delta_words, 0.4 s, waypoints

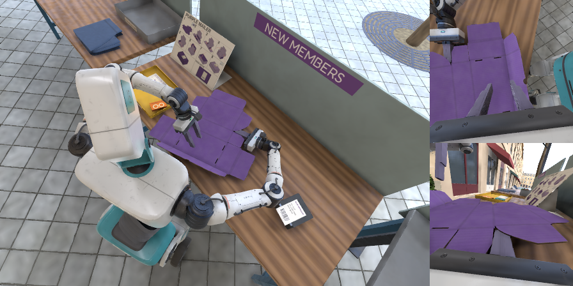R 188 964 648, -79 23 57, 58 0 81, 0. L -10 853 500, 29 95 -15, -47 0 -88, 50. Base. Camera 986, 8 86 50, 100 -10 0

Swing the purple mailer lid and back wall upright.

R right 0 L left 26 down 30 away 60 tipnear 13 tipright 24 B500500500
